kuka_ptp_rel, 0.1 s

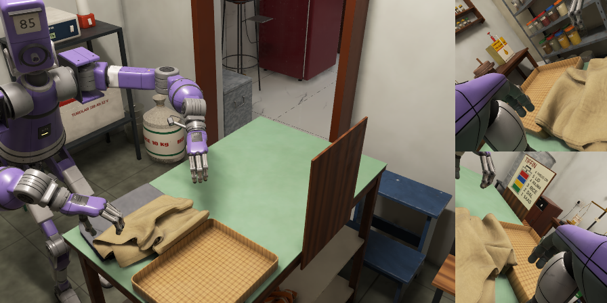R joints 101 36 -49 68 83 -59 -25, 702 -157 952, 20 20 -96, 69 67 28, 64, tips 15 7 125, 21 86 125, 4 86 125, -12 87 122. L joints 116 47 -82 75 98 -41 -17, 694 184 945, 22 -17 -96, -75 60 -28, 64, tips 15 -7 124, 21 -86 126, 4 -86 126, -12 -87 122. Torso joints 348. Base. Camera 1563 -568 1766, -58 61 -54, 73 69 -2

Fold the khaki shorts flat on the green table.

R: PTP_REL {A1 0.90, A2 -2.03, A3 -1.27, A4 -0.96, A5 -3.12, A6 0.65, A7 3.80}
R: GRIP(63.8)
L: PTP_REL {A1 0.85, A2 -1.53, A3 -1.34, A4 -0.37, A5 -3.59, A6 0.65, A7 5.44}
L: GRIP(64.1)
